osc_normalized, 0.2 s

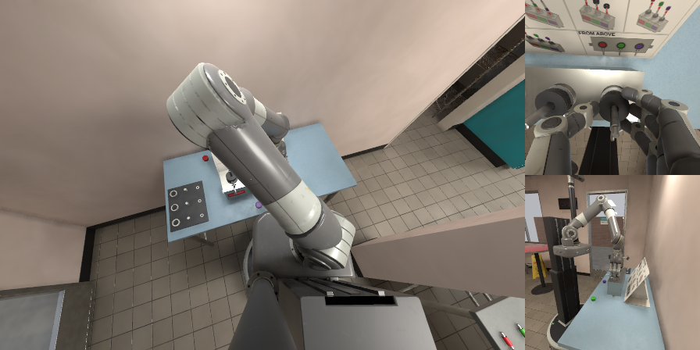R 461 103 171, 1 -1 -100, 27 -96 1, 48, tips 0 -33 176, 30 24 176, 0 38 178, -30 23 176. Base. Head 0 63. Camera 3 156 944, 45 0 -89, -1 -100 0

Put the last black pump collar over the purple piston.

[0.010, 0.003, -0.004, 0.001, 0.006, -0.659, 0.57, 0.000, -0.008, 0.001, 0.000, 0.007, 0.000, 0.000, 0.017, 0.005, 0.000, 0.000, 0.000, 0.000, 0.000, 0.000, 0.000, 0.000]
